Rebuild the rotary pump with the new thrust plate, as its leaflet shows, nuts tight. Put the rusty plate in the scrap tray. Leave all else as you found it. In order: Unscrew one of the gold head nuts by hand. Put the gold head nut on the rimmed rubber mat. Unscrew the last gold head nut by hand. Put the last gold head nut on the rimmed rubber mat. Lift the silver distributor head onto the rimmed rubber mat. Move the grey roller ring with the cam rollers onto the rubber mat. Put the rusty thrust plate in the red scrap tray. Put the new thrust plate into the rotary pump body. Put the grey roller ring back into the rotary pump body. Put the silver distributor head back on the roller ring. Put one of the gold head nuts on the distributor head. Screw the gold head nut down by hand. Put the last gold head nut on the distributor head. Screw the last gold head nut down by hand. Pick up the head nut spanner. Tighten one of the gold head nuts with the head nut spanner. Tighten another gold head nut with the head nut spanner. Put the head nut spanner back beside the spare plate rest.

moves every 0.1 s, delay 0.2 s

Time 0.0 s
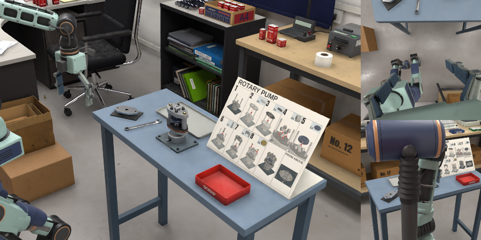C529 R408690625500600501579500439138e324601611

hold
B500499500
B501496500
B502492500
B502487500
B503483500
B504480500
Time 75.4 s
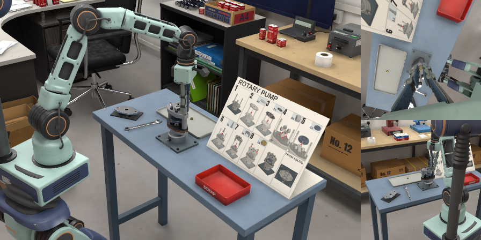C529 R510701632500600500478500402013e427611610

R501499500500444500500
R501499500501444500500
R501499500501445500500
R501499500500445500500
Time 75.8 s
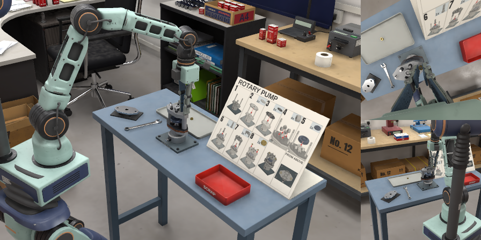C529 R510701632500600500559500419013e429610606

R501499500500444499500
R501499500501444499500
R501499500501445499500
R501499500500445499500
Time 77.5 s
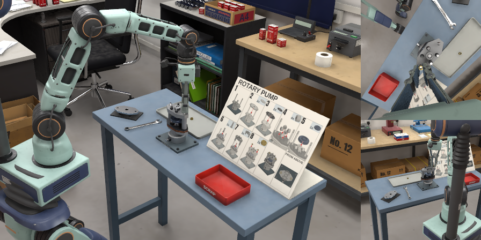C529 R510700632500600501500499600013e432610597

R505480510500507500500
R509477520500515500500
R515493534499527500500
R519514544500536501500e525521532
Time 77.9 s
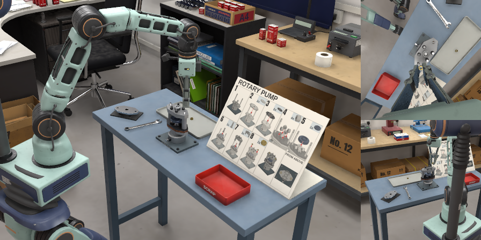C529 R511694635500600501508499600013e432610598

R520531547500540501500e526525535
R518538544500540499500
R518540540500540499500
R518541541500540499500
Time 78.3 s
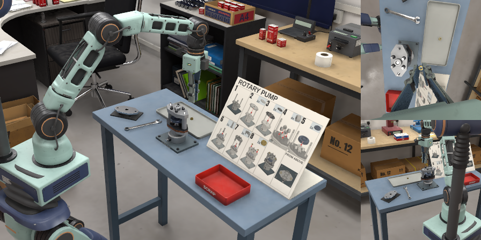C529 R520701654499600500558501582013e443619610

R518541542501540499500
R517541540501539499500
R515543533501533499500
R511544525500525499500
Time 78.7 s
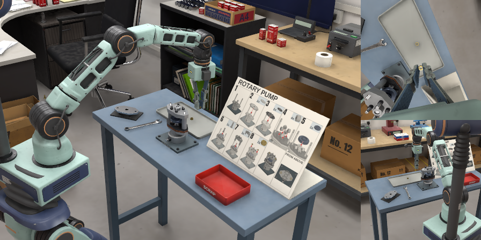C529 R527718671499600500594500534013e453634624

R506535513501514499500
R502527504
R501517499
R500510500
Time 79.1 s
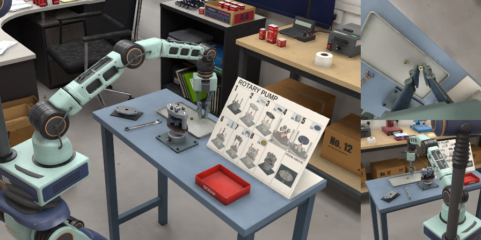C529 R531735681500600501600500504013e459649633

R500504500
hold
hold
R500501499500500500510
hold
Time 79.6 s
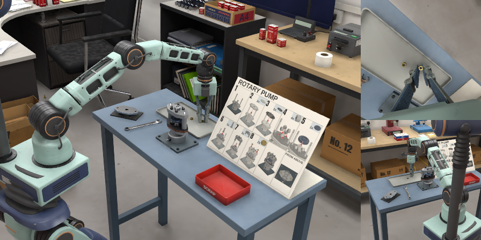C529 R531739680500600501600500504013e459650633

hold
R500502500
hold
hold
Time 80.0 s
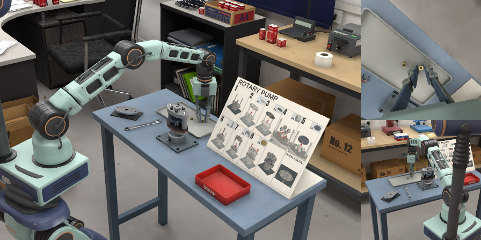C529 R531738680501600501600499504022e459650633

R500492500
R500480499
R499463493500497500500
R498453486500494500540
R495451476500490500540
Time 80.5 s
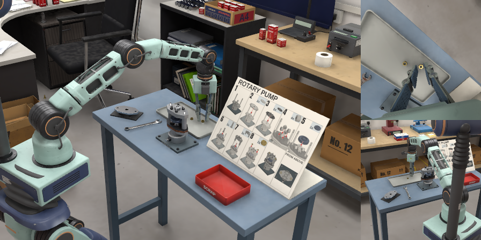C529 R531735680500600501600499504023e458649633

R492454467499486501540
R491454463499484501536
R489456463500484500500
R482461463500484500500
